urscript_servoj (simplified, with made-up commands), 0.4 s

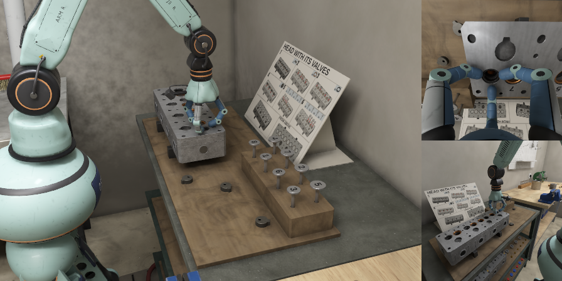R joints -1 20 120 0 36 -60, 408 10 125, -1 0 -100, 48 88 0, 31, tips 0 -26 133, 20 11 132, -19 12 132. Torso joints 313. Base. Camera 147 -1128 681, 21 86 -45, 97 -26 -4
servoj([-0.0220, 0.3414, 2.0950, 0.0011, 0.6272, -1.0505])
rq_move(199)
set_thumb([0.000, -0.026, 0.133])
set_index([0.020, 0.011, 0.132])
set_middle([-0.019, 0.012, 0.132])
set_torso([0.313])
set_base([0.000, 0.000, 0.0000])

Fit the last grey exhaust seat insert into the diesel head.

servoj([-0.0199, 0.3280, 2.0796, 0.0026, 0.6559, -0.9594])
rq_move(177)
set_thumb([0.000, -0.030, 0.133])
set_index([0.026, 0.015, 0.133])
set_middle([-0.025, 0.015, 0.133])
set_base([0.000, 0.000, 0.0002])
